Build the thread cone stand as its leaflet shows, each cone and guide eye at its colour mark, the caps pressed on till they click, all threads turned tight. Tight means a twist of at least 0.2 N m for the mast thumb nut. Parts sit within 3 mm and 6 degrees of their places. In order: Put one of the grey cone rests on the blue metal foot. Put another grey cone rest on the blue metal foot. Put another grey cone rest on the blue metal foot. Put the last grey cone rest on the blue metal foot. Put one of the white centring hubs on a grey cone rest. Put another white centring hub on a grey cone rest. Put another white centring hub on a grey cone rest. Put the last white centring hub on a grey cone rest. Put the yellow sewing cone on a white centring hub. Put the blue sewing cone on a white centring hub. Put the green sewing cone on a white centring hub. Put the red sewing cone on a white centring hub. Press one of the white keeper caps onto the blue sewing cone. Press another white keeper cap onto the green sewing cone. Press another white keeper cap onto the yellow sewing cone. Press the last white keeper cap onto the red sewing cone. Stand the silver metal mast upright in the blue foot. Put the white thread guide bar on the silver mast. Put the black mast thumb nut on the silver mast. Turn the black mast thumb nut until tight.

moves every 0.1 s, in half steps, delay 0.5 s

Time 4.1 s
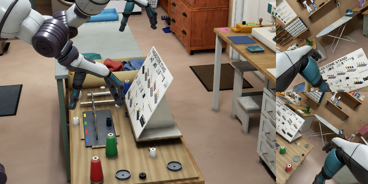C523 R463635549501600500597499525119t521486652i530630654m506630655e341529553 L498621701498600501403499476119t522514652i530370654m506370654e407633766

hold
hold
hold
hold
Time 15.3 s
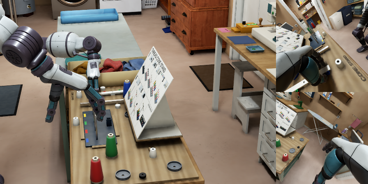C523 R452635531501600500599499516119t521486652i530630654m506630655e329528545 L435728774500600500480500598035t522470653i534415655m509414654e326675826

hold
L500502500
hold
Lt500496500i500503500m500503500
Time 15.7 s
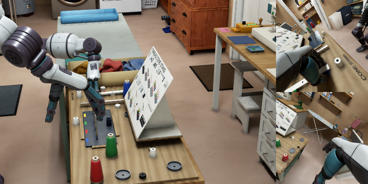C523 R452635531501600500599499516119t521486652i530630654m506630655e329528545 L435729774500600500481500598035t522470653i534415654m509414654e327676826

Lt500495500i500504500m500505500
Li500504500
Lt500494500i500504500m500505500
Lt500494500i500504500m500505500
Li500504500m500505500
Lt500492499i500505500m500505500
Lt500492499i500505500m500505500
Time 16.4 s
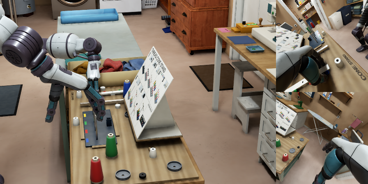C523 R452635531501600500599499516119t521486652i530630654m506630655e329528545 L435729774500600501481500598030t522469654i534418654m509418654e327676826

L500502500t500492499i500505500m501500500
Lt500497499i500505500
Lt500490497i499503499m500504498
Lt501479494i498508497m499511496
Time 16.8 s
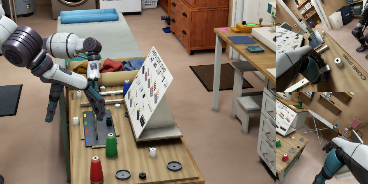C523 R452635531501600500599499516119t521486652i530630654m506630655e329528545 L435729774500600501481499598023t522466654i534422654m509424654e327676826

Lt503467488i497513494m498516493
Lt504465487i498515494m498516493
Li498515494m499516493
L500502500
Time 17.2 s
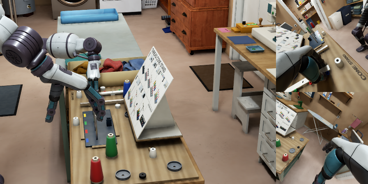C523 R452635531501600500599499516119t521486652i530630654m506630655e329528545 L435729774500600500481500598019t522464654i534426655m510424655e327676826

hold
hold
hold
L500504500
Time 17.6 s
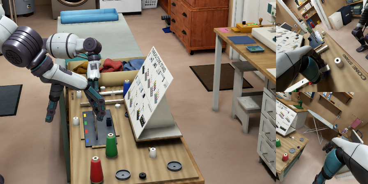C523 R452635531501600500599499516119t521486652i530630654m506630655e329528545 L435729774500600500481500598016t521462653i533426654m508426654e327676826

hold
L500502500
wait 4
L500494500
L499486498
L500478500
L500476500
L500482500
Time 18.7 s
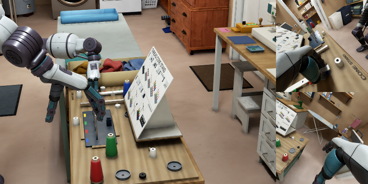C523 R452635531501600500599499516119t521486652i530630654m506630655e329528545 L435729774500600500481500598016t522462653i534426654m510426654e327676826

hold
Lt504467488m498517492
hold
hold
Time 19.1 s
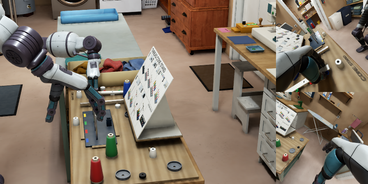C523 R452635531501600500599499516119t521486652i530630654m506630655e329528545 L435726774500600500481500598016t522462653i534426654m510425655e327675826

L502498499e502480509
Le502462516
Le502454519
Le501456517
Le501458514
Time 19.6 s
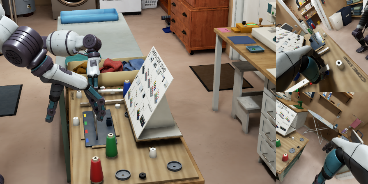C523 R452635531501600500599499516119t521486652i530630654m506630655e329528545 L435724774500600500481500598016t522462653i534426654m510425655e327674826

Le503458513
L500500500499500498500e501460512
Le503464510
Le505464509
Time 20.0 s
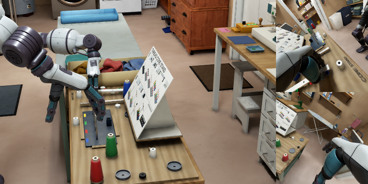C523 R452635531501600500599499516119t521486652i530630654m506630655e329528545 L435724774500600500481500598016t522462653i534426654m510425655e328668829

Le506466508
Le503468508
Le505468506
Le506468505
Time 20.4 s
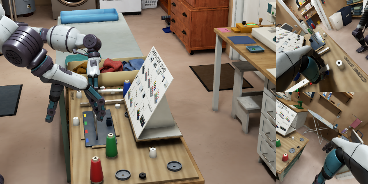C523 R452635531501600500599499516119t521486652i530630654m506630655e329528545 L435724774500600500481500598016t522462653i534426654m510426655e328660832

Le506468505
Le506470505
hold
hold
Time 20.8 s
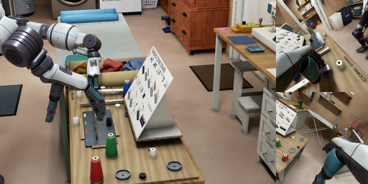C523 R452635531501600500599499516119t521486652i530630654m506630655e329528545 L435724774500600500481500598016t522462653i534426654m510426655e330652833

hold
hold
L500474497500488500500t505467487m498517491
L502446493500476500500e475472510
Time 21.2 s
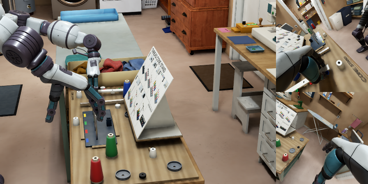C523 R452635531501600500599499516119t521486652i530630654m506630655e329528545 L435724774500600500481500598016t522462653i534426654m510426655e331646834

L506426485499468498500e475466510
L507422474499464498500
L511426459497462500500
L516432449497460500500
L519444440499460498500
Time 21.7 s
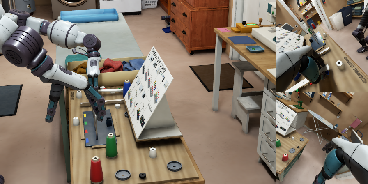C523 R452635531501600500599499516119t521486652i530630654m506630655e329529545 L435723774500600500478500597016t522462653i534426654m510426655e330645835

L521452430499462498500
L524462423499462498500e535492493
L524470420499462498500e547492489
L524480418500462500500
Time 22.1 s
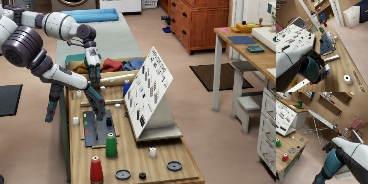C523 R452635531501600500599499516119t521486652i530630654m506630655e329528545 L437707768500600499454500589016t523462653i534426654m509426654e326639837

L526486416498460501500
L526492416497460500500
L526498416499462498500
L526502416502462499500
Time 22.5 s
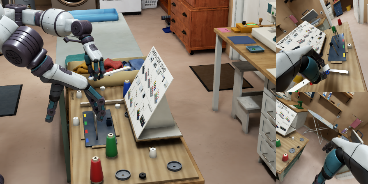C523 R452635531501600500599499516119t521486652i530630654m506630655e329528545 L441697754500600499430501571016t523462653i534426654m509426654e330637836

L525504415500462500500t503468488m499517492e594520452
L526510413500462500500e598520446
L529514411500464500500e604524434
L529520404503476500500e603528427
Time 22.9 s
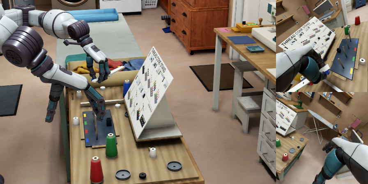C523 R452635531501600499599499516119t521486652i530630654m506630655e329528545 L447693737499600498412500548016t523462653i534426654m509426654e343638832

L531522397503488500500e599526422
L532528394e591528419
L533530396e583530418
L533534396e574528417
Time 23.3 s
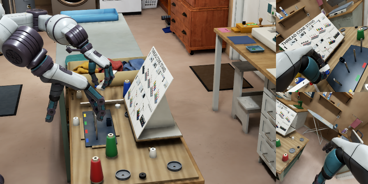C523 R452635531501600499599499516119t521486652i530630654m506630655e329528545 L452694719500600497403500522016t523462653i534426654m510426654e362642823

L531542400e568530414
L531548403e559532416
L527554411e548538419
L520560431e530538438
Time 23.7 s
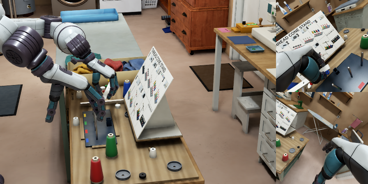C523 R452635531501600499599499516119t521486652i530630654m506630655e329528545 L459699698499600498401500510016t523462653i534426654m510426654e383648807

L512562457e515536458
L505562481e501534479
L502556496e494530492
L500534503499500498500e493518501
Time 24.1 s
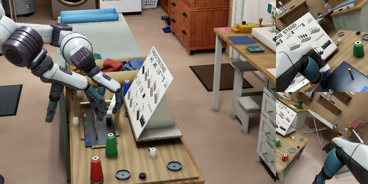C523 R452635531501600499599499516119t521486652i530630654m506630655e329528545 L466707677499600498401499511016t523462653i534426654m510426654e397654789

L500514503
hold
hold
hold
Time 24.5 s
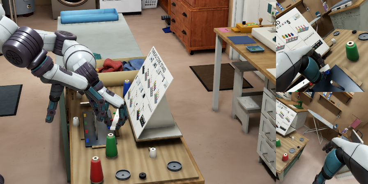C523 R452635531501600500599499516119t521486652i530630654m506630655e329528545 L469719666499600499401499511016t523462653i534426654m510426654e402662779

hold
L502506499507508499500
L503512498513518497500
L505510496512526499500
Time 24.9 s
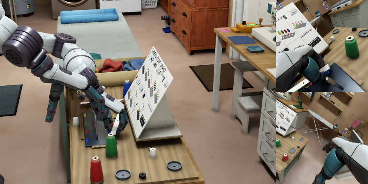C523 R452635531501600500599499516119t521486652i530630654m506630655e329528545 L469724666500600498401500511016t523462653i534426654m510426654e401664779

L506504498507532499500
L506498501502534499500e496478518
L505498503500534500500
L506498505500534500500
L508500504500536500500
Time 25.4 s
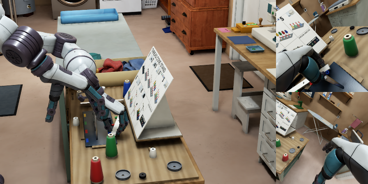C523 R452635531501600500599499516119t521486652i530630654m506630655e329528545 L469725666501600503401500517016t523462653i534426654m510426654e402663778

L507500502500536500500
L507500502498534501500e498476514
L506500505498534501500
L506500508500534500500
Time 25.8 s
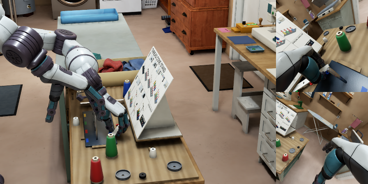C523 R452635531501600500599499516119t521486652i530630654m506630655e329528545 L471726666502600506408500540016t523462653i534426654m510426654e401659781

L506498511500534500500
L507498512498534501500
L508500514498534501500
L508500517500534500500e501482504
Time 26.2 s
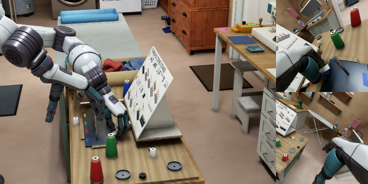C523 R452635531501600500599499516119t521486652i530630654m506630655e329528545 L472726667504600505421500562016t523462653i534426654m510426654e401655784

L508498519500534500500t502468488e501486504
L507498522500534500500e498496504
L503502526501534502500e495506504
L505500529500534500500e495510504
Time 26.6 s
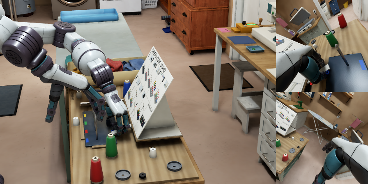C523 R452635531501600500599499516119t521486652i530630654m506630655e329528545 L473726668505600504440500580016t523462653i534426654m510426654e401651786

L503502530500534500500e495512504
L503502533501534502500
L504498535500534500500
L503500533501532502500
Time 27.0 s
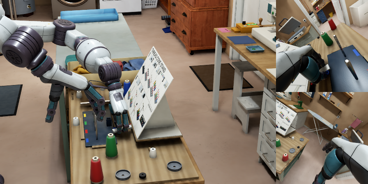C523 R452635531501600500599499516119t521486652i530630654m506630655e329528545 L475726672506600502462500592016t523462653i534426654m510426654e400649787

L502502522502522506500
L503500508500510510500
L503502500501502512500
L499502496501496512500
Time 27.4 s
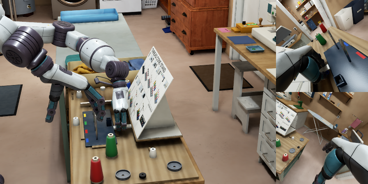C523 R452635531501600500599499516119t521486652i530630654m506630655e329529545 L476726678506600501486500599016t523462653i534426654m510426654e399651787

L486500485501484507500e501492502
L474500477501474502500e492484519
L469498473499472498500e488482524
L469498473499472498500
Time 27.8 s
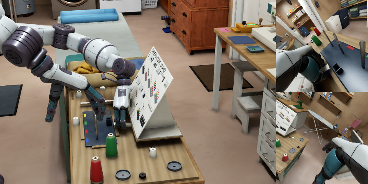C523 R452635531501600500599499516119t521486652i530630654m506630655e329528545 L476726683502600499503501600016t523462653i534426654m510426654e400654786

L474498477499472498500
L477500477500472500500
L481500479500472500500
L485498481497474500500
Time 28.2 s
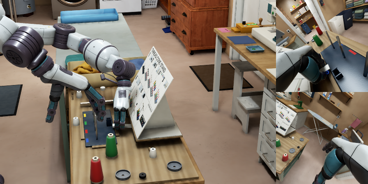C523 R452635531501600500599499516119t521486652i530630654m506630655e329528545 L473726680497600500492500600016t523462653i534426654m510426654e400652786

L488500484497474500500
L490500487499474498500e499484506
L492500486500474500500
L493498488500474500500
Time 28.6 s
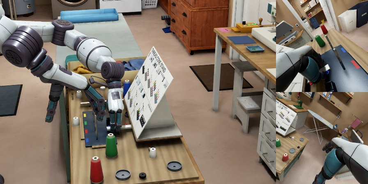C523 R452635531501600500599499516119t521486652i530630654m506630655e329529545 L468726675497600500472500596016t522462653i534426654m510426654e398649789

L494500489500474500500
L495500494502474499500
L496500495502474499500
L499500496499476498500
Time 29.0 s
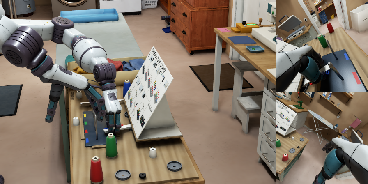C523 R452635531501600500599499516119t521486652i530630654m506630655e329528545 L465726672497600498454500589016t522462653i534426654m510426654e398646791

L502500499499476498500
L503500500500474500500e499512498
L503500500500474500500
L506498501502476499500
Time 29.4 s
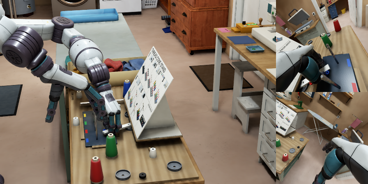C523 R452635531501600500599499516119t521486652i530630654m506630655e329528545 L464726670497600498437500578016t522462653i534426654m510426654e398647791

L505500503502476499500
L506500505500474500500
L508502507500474500500
L511500507502474499500e504506492
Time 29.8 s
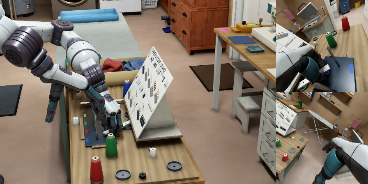C523 R452635531501600500599499516119t521486652i530630654m506630655e329529545 L464726669498600497424500565016t522462653i534426654m510426654e397650790

L511500507502478499500
L506500505502484499500
L502500503500490500500
hold
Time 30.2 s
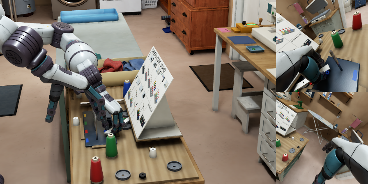C523 R452635531501600500599499516119t521486652i530630654m506630655e329529545 L465726670498600497413500550016t522462653i534426654m510426654e397654789

hold
L500500500
hold
hold
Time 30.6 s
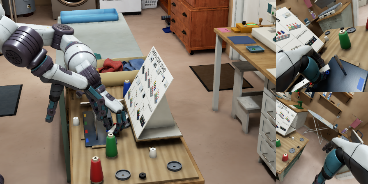C523 R452635531501600500599499516119t521486652i530630654m506630655e329528545 L467726671499600497406500535016t522462653i534426654m510426654e398655788

L502500496503500500500
L504502492506500498500
L503502490509500498500t502469489m497518491
L501500492510500497500
L503498490510494497500
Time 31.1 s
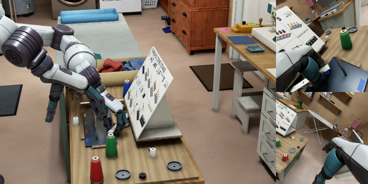C523 R452635531501600500599499516119t521486652i530630654m506630655e329528545 L467726671499600497406501533016t522462653i534426654m510426654e398656788

L501500489508486497500m500516492
L502500486504478499500
L501498482502474499500
L502488483502476499500e518500468
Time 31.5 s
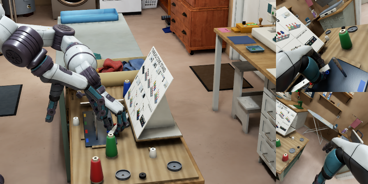C523 R452635531501600500599499516119t521486652i530630654m506630655e329528545 L468726670500600500406500533016t522462653i534426654m509426654e399655786

L501476489502482499500e517488476
L500458497
L495450506
L491432527
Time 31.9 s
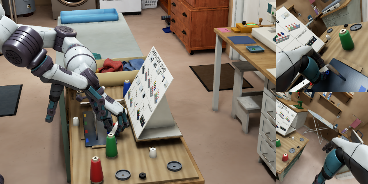C523 R452635531501600500599499516119t521486652i530630654m506630655e329528545 L468726668501600505403500525016t522462653i533426654m509426654e402656780

L484426551e483454549
L477430571e469452565
L473436582e458458573
L471446589e448464579
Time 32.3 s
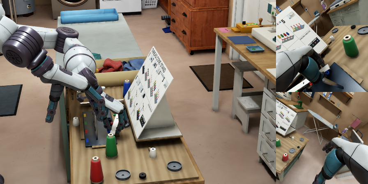C523 R452635531501600500599499516119t521486652i530630654m506630655e329528545 L468722666501600506401500512016t522462653i533426654m509426654e405655776

L470456595e439468581
L468464599e432472579
L466470600e425474579
L466478600501510502500e412478582
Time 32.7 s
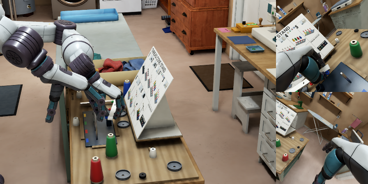C523 R452635531501600500599499516119t521486652i530630654m506630655e329529545 L466707675502600506401501512016t522462653i533426654m509426654e401647786

L468484601501520502500e398478584
L467494604501530502500e389482579
L464502604500534503500e381484575
L467508604500536503500e381486565
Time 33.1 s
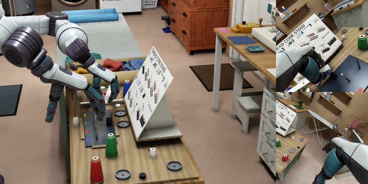C523 R452635531501600500599499516119t521486652i530630654m506630655e329529545 L459697695502600506401501512016t522462653i533426654m509426654e389640803

L466514603498538501500e382484557
L468524601500538500500
L469532600500538500500
L471542596500538500500
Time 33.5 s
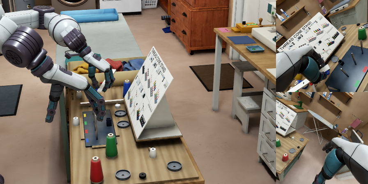C523 R452635531501600500599499516119t521486652i530630654m506630655e329529545 L452694716502600506403501525016t522462653i534426654m509426654e368636820

L471552593500536503500
L472564585500536503500
L478572576501538502500
L483584559503536500500e486512501
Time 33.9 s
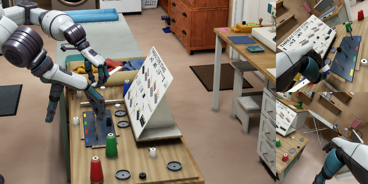C523 R452635531501600500599499516119t521486652i530630654m506630655e329529545 L445697737503600505413500550016t522462653i534426654m509426654e343633832

L488588543500532500500e503514498
L493578523500522500500
L496562508
L500530500
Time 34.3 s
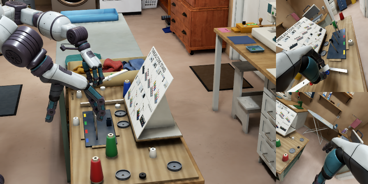C523 R452635531501600500599499516119t521486652i530630654m506630655e329529545 L438707757504600504430500572016t522462653i534426654m509426654e327634837

L500510500t501475492i499511496m499513494
Lt500492498i500504499m499504498
Lt500501500i500499500m500499500
hold
